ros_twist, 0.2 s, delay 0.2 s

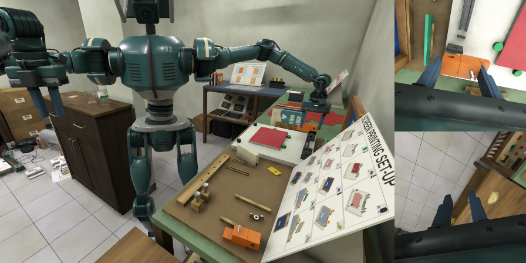R 367 -254 293, 1 0 -100, -1 100 0, 29. L 146 724 105, 1 -1 -100, -66 -75 0, 62. Base. Camera 885 87 450, -90 10 -42, 12 99 -1

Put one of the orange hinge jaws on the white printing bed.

right_twist: {linear: {x: 0.000, y: 0.000, z: 0.000}, angular: {x: 0.00, y: 0.00, z: 0.00}}
right_gripper: {position: 0.029}
left_twist: {linear: {x: 0.000, y: -0.001, z: -0.006}, angular: {x: 0.00, y: 0.00, z: 0.00}}
left_gripper: {position: 0.052}
cmd_vel: {linear: {x: 0.000, y: 0.000}, angular: {z: 0.00}}
